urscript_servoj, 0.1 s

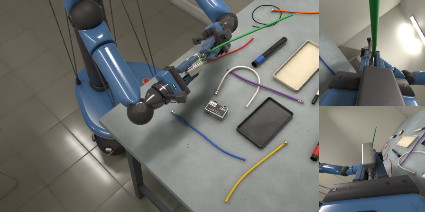R joints 20 25 48 94 -102 120, 568 -160 224, 16 98 12, 70 -3 -71, 24. L joints -14 23 46 114 -71 -71, 573 -108 226, 21 -95 24, -70 3 71, 19. Torso joints 775. Base. Camera 876 -720 932, -35 44 -83, 79 61 -1
servoj([0.3460, 0.4390, 0.8327, 1.6342, -1.7809, 2.0882]) # right
rq_move(190) # right
servoj([-0.2467, 0.4018, 0.8070, 1.9852, -1.2440, -1.2337]) # left
rq_move(202) # left
set_torso([0.775])
set_base([0.000, 0.000, 0.0000])

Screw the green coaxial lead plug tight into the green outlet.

servoj([0.3458, 0.4385, 0.8335, 1.6360, -1.7812, 2.0888]) # right
rq_move(253) # right
servoj([-0.2467, 0.4013, 0.8079, 1.9850, -1.2438, -1.2333]) # left
rq_move(254) # left
set_base([0.000, 0.000, 0.0002])
